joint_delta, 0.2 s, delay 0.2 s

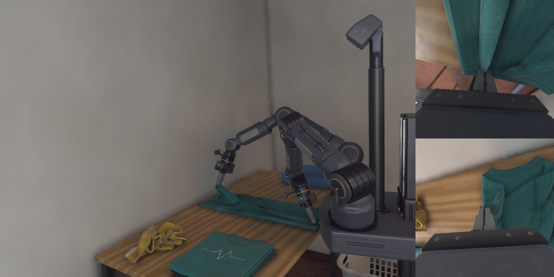R joints 1 56 -9 58 -4 42 14, 710 -244 903, 38 12 -92, -29 -93 -24, 3. L joints -49 74 8 91 -11 57 55, 214 -123 785, -37 27 -89, -25 -95 -18, 4. Torso joints 515. Base. Camera 88 1336 1404, 38 -91 -15, -92 -38 -8

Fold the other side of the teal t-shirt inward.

R409531455453439539523497 L500500500500500500500501 B500500500
